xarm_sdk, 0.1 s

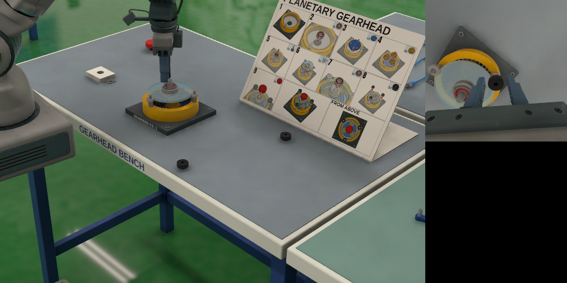R 500 17 84, 0 0 -100, 63 78 0, 37. Base. Camera -394 -1373 843, 52 69 -50, 80 -60 1
arm.set_servo_cartesian([499.8, 16.7, 83.6, 179.8, 0.2, 141.0])
arm.set_gripper_position(290)
base.move(0.0, 0.0, 0.0)

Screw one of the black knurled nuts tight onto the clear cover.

arm.set_servo_cartesian([500.0, 16.6, 83.0, 179.8, 0.2, 136.3])
arm.set_gripper_position(4)
